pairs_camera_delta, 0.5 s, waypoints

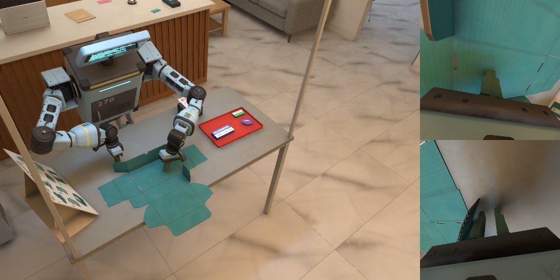R -482 129 1761, 11 84 53, -56 -39 73, 21. L -235 155 1757, -32 81 49, -75 9 -65, 0. Base. Camera 2178, 4 -72 -70

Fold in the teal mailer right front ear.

R: position x=+5 y=+31 z=-39 rotation rx=+0.1 ry=+0.1 rz=+0.0 grip=+40 | L: position x=-1 y=+9 z=+9 rotation rx=+0.6 ry=+0.0 rz=+0.2 grip=+4 | base forward=+0 left=+0 turn_left=+0.0
